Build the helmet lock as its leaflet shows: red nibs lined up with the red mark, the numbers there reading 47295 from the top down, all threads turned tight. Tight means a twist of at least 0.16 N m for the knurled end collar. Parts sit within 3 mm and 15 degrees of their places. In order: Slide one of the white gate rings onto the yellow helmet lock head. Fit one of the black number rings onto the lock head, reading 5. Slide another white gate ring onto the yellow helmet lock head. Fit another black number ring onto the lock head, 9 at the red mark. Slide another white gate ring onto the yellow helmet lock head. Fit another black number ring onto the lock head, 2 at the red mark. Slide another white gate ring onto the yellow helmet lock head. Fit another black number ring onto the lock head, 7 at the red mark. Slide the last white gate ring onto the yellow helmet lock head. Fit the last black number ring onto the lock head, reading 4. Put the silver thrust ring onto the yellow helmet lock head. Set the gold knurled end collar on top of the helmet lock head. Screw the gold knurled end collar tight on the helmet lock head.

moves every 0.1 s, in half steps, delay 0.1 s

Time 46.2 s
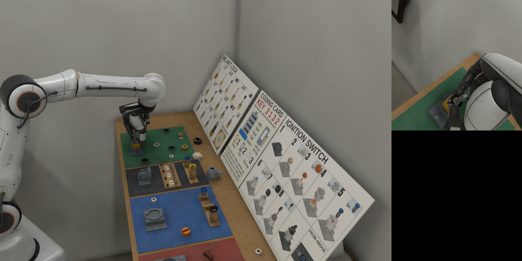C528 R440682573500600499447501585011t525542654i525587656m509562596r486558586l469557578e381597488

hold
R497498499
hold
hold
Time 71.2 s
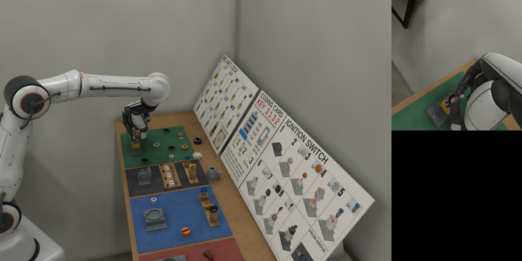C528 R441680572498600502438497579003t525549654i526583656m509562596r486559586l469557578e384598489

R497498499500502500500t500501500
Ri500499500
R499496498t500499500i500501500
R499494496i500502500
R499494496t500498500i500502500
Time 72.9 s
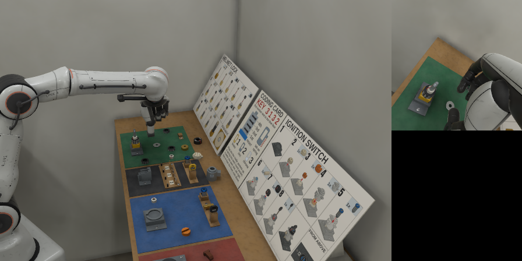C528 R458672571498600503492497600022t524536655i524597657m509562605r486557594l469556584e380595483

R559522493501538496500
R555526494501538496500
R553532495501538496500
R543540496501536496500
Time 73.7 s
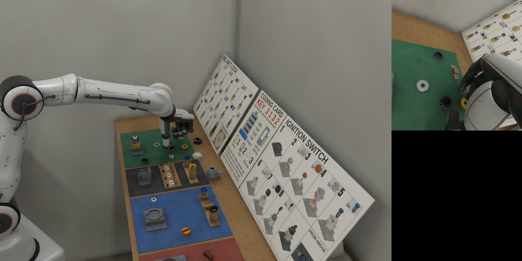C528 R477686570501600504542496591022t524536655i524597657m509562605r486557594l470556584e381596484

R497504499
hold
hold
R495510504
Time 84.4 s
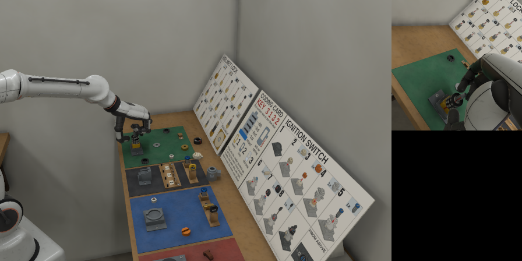C528 R440680571503600503583496556024t524535654i524598656m509562605r486557594l470555585e353589468

R499504498498512501500
R502506499498504501500
R504504501
R507502502
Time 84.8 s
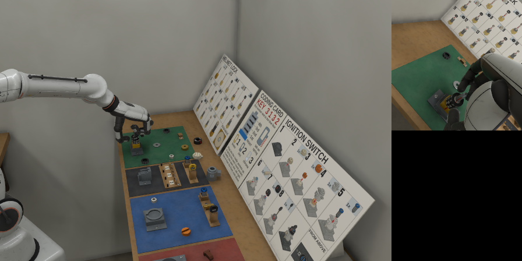C528 R440681572503600502586497551024t524535654i524598656m509562605r486557594l470555585e353589469

R507500502
R505498503
R504498501
R504498499
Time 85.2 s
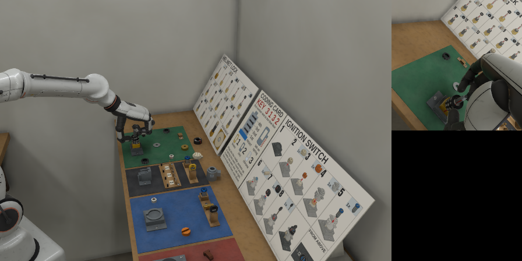C528 R442681572503600502586497551024t524535654i524598656m509562605r486557594l470555585e354589470

R502496499
R500494500
R500494500
R499494498
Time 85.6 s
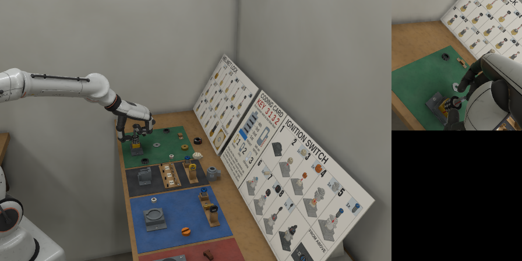C528 R442680572503600502586497551024t524535654i524598656m509562605r486557594l470555585e354589470

R499494496
R497494497
R494494496
R492490494
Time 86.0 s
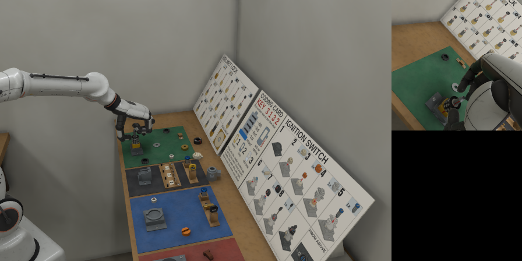C528 R441679572503600502586497551024t524535654i524598656m509562605r486557594l470555585e354589469

R492482494
R494476494
R497482497
hold
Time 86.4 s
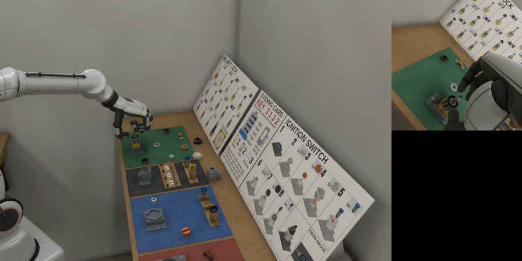C528 R440675571503600502586496551024t524535654i524598656m509562605r486557594l470555585e352589467

hold
R499500498
Rt500504500i500497500
R499498498t501506500i501495500
R499496498i501495500
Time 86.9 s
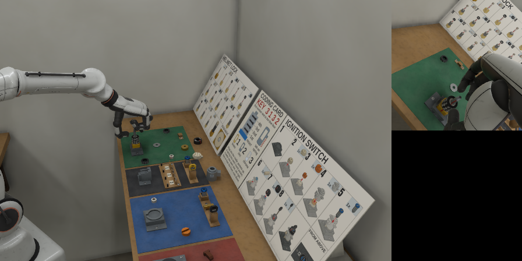C528 R440675571503600502586497551021t524537654i524597656m509562605r486557594l470555585e352589467

Rt500501500i500499500r500500499l500500499
R499492498t500502499i500498499m500500497r500501497l500501497
R500480500t500501500i500499500m500500501r500501500l500501500
R503468495t500499500i500497500m500500501r500501500
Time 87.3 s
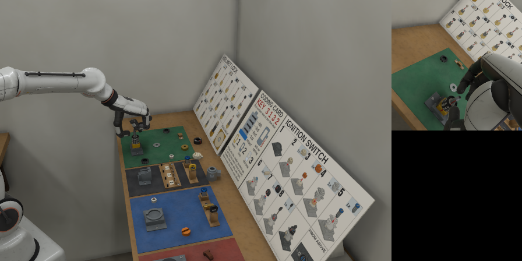C528 R440674571503600502586497551015t524541654i524593656m509562604r486557592l470556583e352589467

R509468470t500499501i500500501r500500501l501499502
R517476442
R524496418500498500500
R527510409t500501500
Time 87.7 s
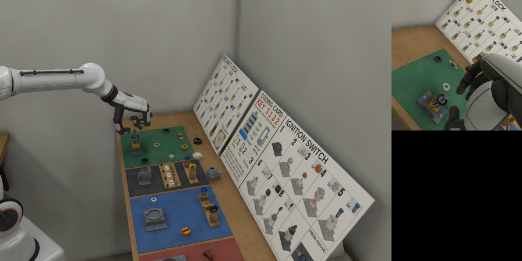C528 R443668563503600502586496552016t524540655i525593657m509562605r486557594l470555585e347589461

R528518406500498500500
R528516406
R529518404
R528516406
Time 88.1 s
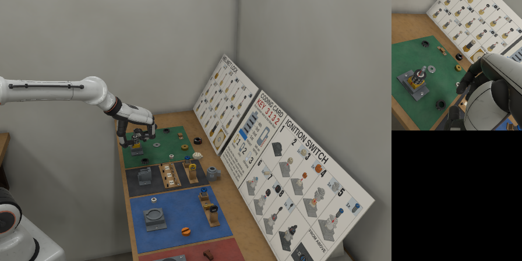C528 R449672542503600503585496553015t524541655i525593657m509562605r486557594l470555585e339590458

R529518404498498501500
R528518406
R528520406
R528518406497500499500
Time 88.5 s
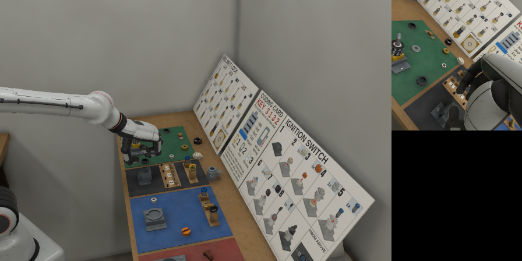C528 R455676522503600503584496554015t524541655i525593657m509562605r486557594l470555585e334591460

R527518405497498499500
R528518406
R526518413
R523520423496498501500
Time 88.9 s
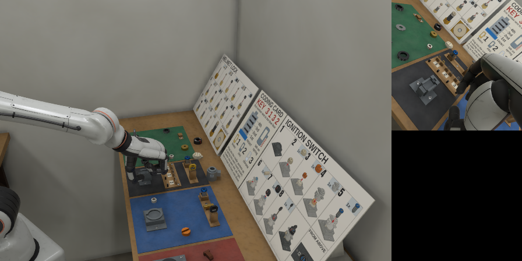C528 R461680501503600503583495555015t524541655i525593657m509562605r486557594l470555585e336590465

R517522444
R510522465
R503514484
R501504496
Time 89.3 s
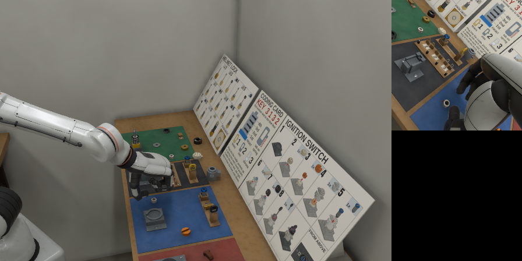C528 R464685490503600503583496556015t524541655i525593657m509562605r486557594l470555585e340590466

hold
hold
hold
hold
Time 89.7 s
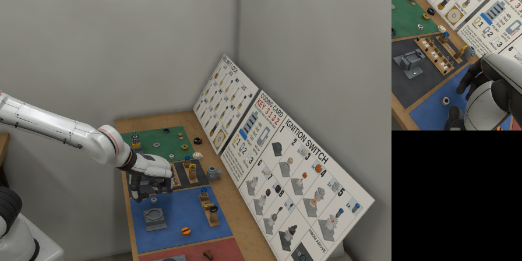C528 R464685490503600502583497556015t524541655i525593657m509562605r486557594l470555585e340590466

hold
R501500502
hold
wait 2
R499508509i500499499
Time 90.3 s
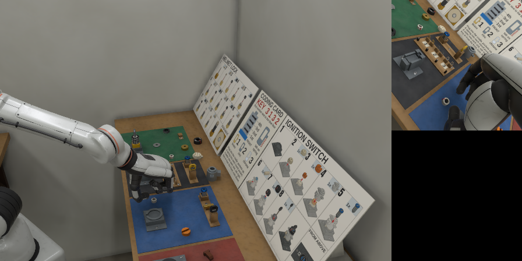C528 R465685490503600502583497556015t524541655i525593657m509562605r486557594l470555585e340590466

R497518518t500503499i500496499m500500498r500500498l500501498
R496526514t500501500i500499500m500500501r500500501l500501500
R497528505t500502499i500498499m500500499r500500499l500500499
R500522500t500501500i500499500m500500501r500500501l500500501
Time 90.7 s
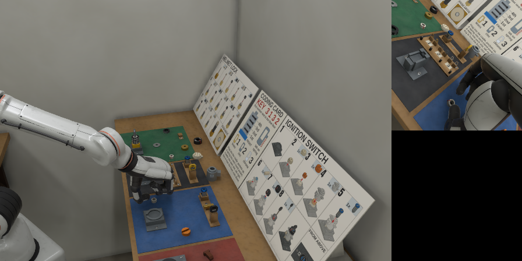C528 R464690493503600502583497556012t524543654i525591656m509562605r486557593l470556584e342590466

R500516500i500498500
R498514501t500503499i500496499m500500497r500500497l501500498
R500512500t500500501i500500501m500500501r500500501l501500500
R500506500t500499501i500501501r500500501
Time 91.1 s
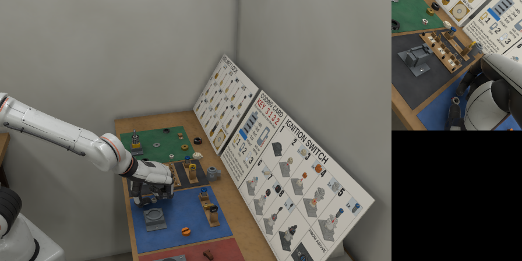C528 R464694493503600502583497556009t525545654i525588656m509561603r486557592l470556583e343589466

R500502500
Ri500501500
Ri500501500
hold
R500502500i499501500
R500504500t500499500
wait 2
Rt500504501i500496501
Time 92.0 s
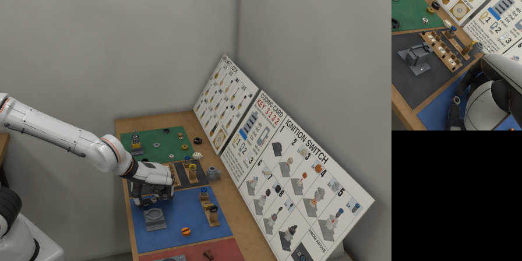C528 R464694493503600502583497556011t524543654i525590656m509561606r486557594l470556584e343589466

hold
Rt500504500i501496500
Rt500503500i501495500
hold
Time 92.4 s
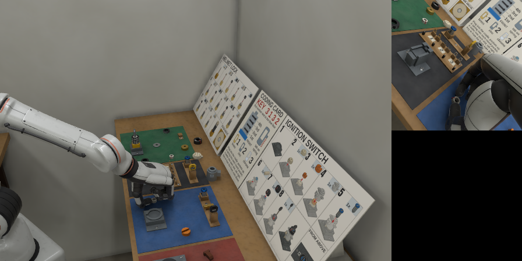C528 R464694493503600502583496556004t524548654i526585656m509561606r486557594l470556584e343589466

Rt500502500i500496500
Rt500499500i499500500m500500499
Rt500500499i500499499m500500496r500500497l500500497
R498500501t500501499i500498499m500500495r500500496l500500496
R497492499t500502500i500498500m500500495r500500496
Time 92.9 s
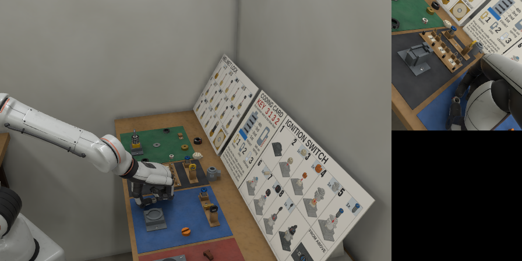C528 R464694493503600502583497556003t524548654i526583656m509562602r486557591l470556582e343589466

R500480500500496500500m500500496r500501496l500501497
R500468500500492500500
R501452502500484500500
R502436506500474500500
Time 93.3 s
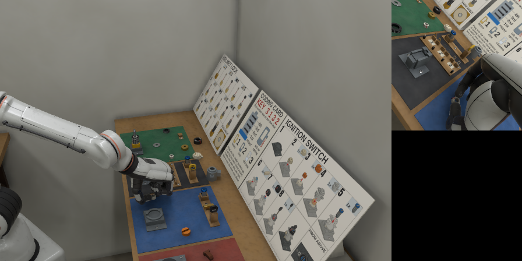C528 R464687493503600502579496561002t524548654i526583656m509562598r486558587l469557579e342590466

R502430520500468500500
R502440544501466502500
R500458565501464502500
R499476578501464502500
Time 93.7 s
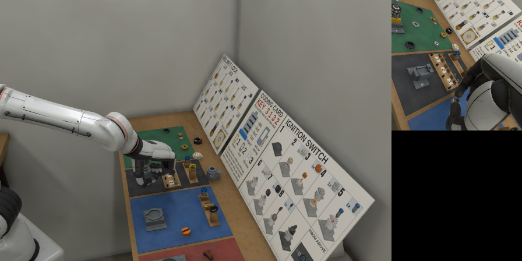C528 R464675501503600502561497579002t524548654i526583656m509562598r486558587l469557579e346589466

R495486586501464502500t500502499i500498499m500501499r499501499l501500499
R493488587503464501500
R488486586503464501500
R483488583503466501500
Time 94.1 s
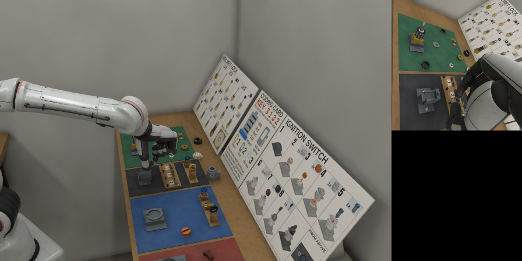C528 R463672520502600502538498593003t524549654i526583656m509562597r486558586l470557578e354589467

R480488585503464501500
R477488583504464501500
R474488582504464501500
R474488580503466501500
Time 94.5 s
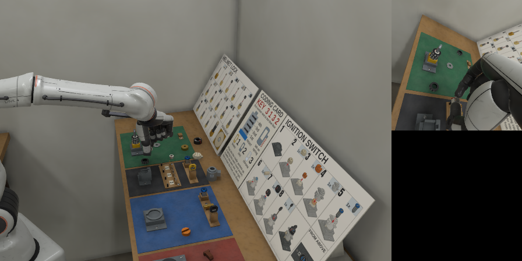C528 R458669538501600502511497599003t524549654i526583656m509562597r486558586l470557578e362590470

R470488582503466501500
R468488580503466501500
R465488579503464501500
R462488578503464501500
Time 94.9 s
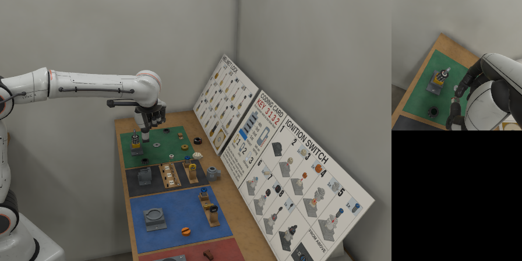C528 R451667556500600502484498599003t524549654i526583656m509562597r486558586l470557578e370592476

R461488574503466501500
R464490569503470501500
R469498554503474501500
R478508535503480501500
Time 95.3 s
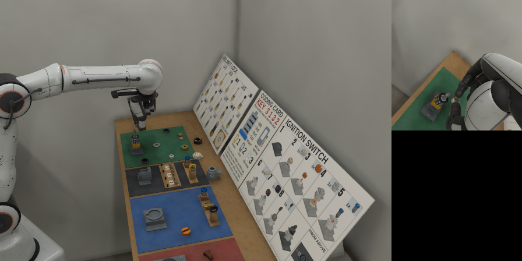C528 R443665571499600502461498592003t524549654i526583656m509562597r486558586l470557578e376594483

R489510516503490501500
R496504506
hold
hold
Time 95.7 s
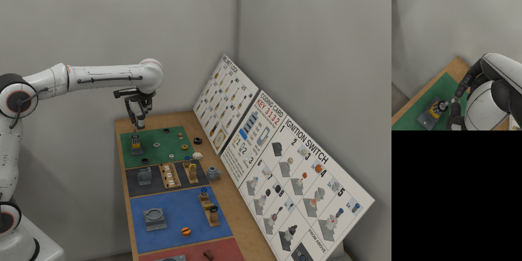C528 R442667574499600503457497590003t524549654i526583656m509562597r486558586l470557578e378595485

hold
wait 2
R499498496
hold
R499498496
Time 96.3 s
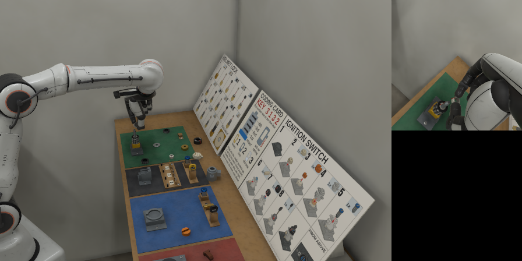C528 R442667574499600503457496590003t524549654i526583656m509562597r486558586l470557578e377595484

hold
hold
R494504494500494500500
R489510491500490500500
R492516494
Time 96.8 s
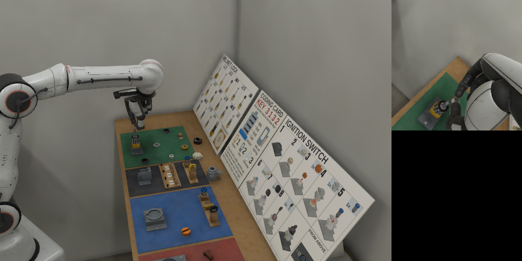C528 R441668573499600503455496589003t524549654i526583656m509562597r486558586l470557578e377595484

R495516497500498500500
R497518497
R499518498
R499522498
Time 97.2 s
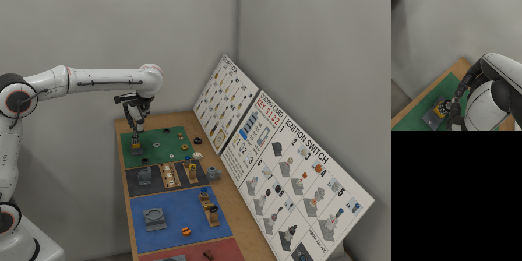C528 R440672572499600503453497588003t524549654i526583656m509562597r486558586l470557578e378595485

R499526498
R499524498
R497516499
hold
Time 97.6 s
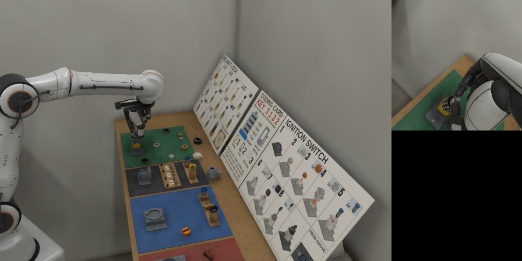C528 R440677572498600503453497588003t524549654i526582656m509562597r486558586l470557578e378595485

R499500496
hold
R499498498
hold
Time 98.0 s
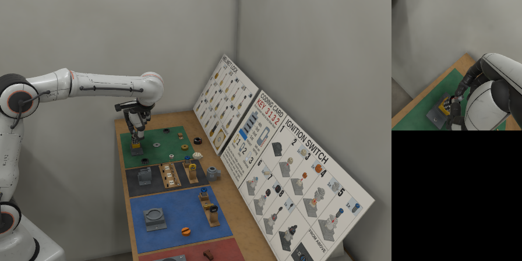C528 R440678572499600503453497588003t524549654i526582656m509562597r486558586l470557578e378595485

Rt500501500i500499500
R499498498500502500500t500499500i500501500
R499496498500500500500t500498500
Rt500498500i500502500
